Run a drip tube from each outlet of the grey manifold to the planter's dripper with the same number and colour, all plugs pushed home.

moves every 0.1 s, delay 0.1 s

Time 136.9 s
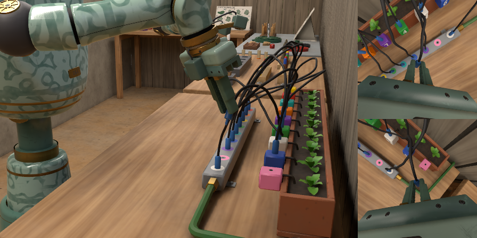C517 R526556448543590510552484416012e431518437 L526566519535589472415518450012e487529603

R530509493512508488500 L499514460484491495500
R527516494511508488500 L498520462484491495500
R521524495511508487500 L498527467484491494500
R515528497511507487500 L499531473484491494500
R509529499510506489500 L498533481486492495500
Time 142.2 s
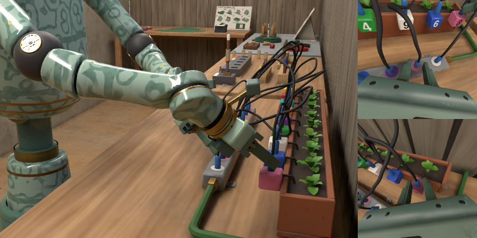C517 R543581444573564523529501404028e434532450 L525595494556564448432500426028e471547591

R488495497 L494498505
R479491494 L491496507
R467487490 L487493511
R458483488e453502466 L484491514
R453480487 L482491516
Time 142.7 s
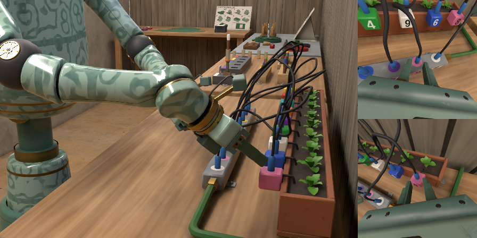C517 R533577440573564522529500404028e418535438 L520593498556564448432500426028e469549598

R452480486 L483490516e497504521
R453480486 L483491516
R454481486 L483491516
R454480486 L482491516
R454480486 L483490515
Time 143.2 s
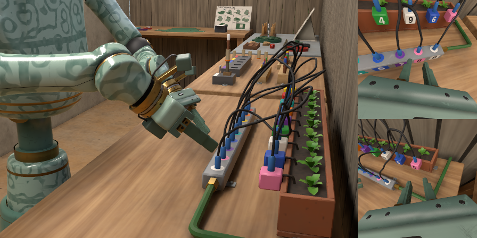C517 R508567433573564522529500404028e393528425 L511588507556564448432500426028e466552608

R458482487 L485492514
R464485488 L487493512
R473488491 L490495509
R482491494 L493497507
R491495497 L497498504
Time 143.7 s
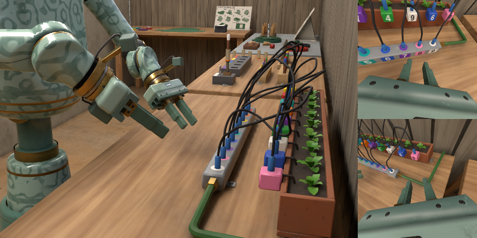C517 R489559427573564523529500404028e376515418 L504585513556564448432499426028e463554614

R497498499
hold
hold
hold
hold
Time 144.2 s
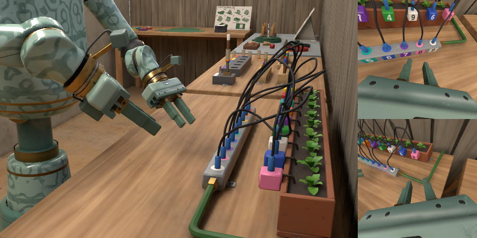C517 R488558427573564523529500404028e376514418 L504584514556564448432499426028e463554615

hold
hold
hold
hold
hold
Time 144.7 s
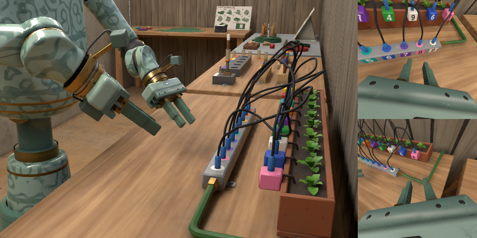C517 R488558427573564523529500404028e376514418 L504584514556564448432499426028e463554615

done
